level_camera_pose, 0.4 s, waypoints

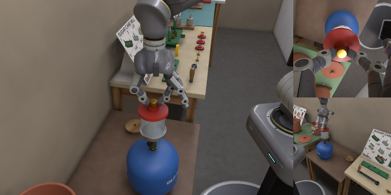R 19 448 605, 0 100 0, 100 0 7, 22, tips 0 -25 176, 30 95 176, 0 20 179, -30 95 176. Base. Camera 865, 0 59 81, 100 1 0
R505612401500600500600500507022t500500500i500500500m500500500r500500500 B500500500

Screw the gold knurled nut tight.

R505612402500600500590500544033t500495500i500514493m500507500r500514493
